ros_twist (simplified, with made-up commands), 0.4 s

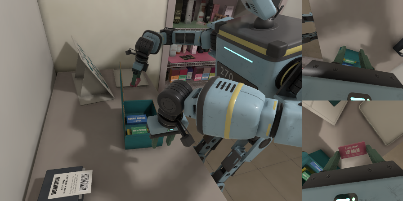R 472 -318 981, 17 -12 -98, -53 -85 2, 80. L 504 195 1018, 0 -18 -98, 100 1 0, 40. Base. Camera 684 559 1459, -28 -78 -56, -95 29 7

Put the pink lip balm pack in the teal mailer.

right_twist: {linear: {x: 0.035, y: 0.228, z: 0.022}, angular: {x: 0.00, y: -0.01, z: 0.63}}
right_gripper: {position: 0.077}
left_twist: {linear: {x: 0.000, y: 0.000, z: 0.000}, angular: {x: 0.00, y: 0.00, z: 0.00}}
left_gripper: {position: 0.040}
cmd_vel: {linear: {x: 0.000, y: 0.000}, angular: {z: 0.000}}
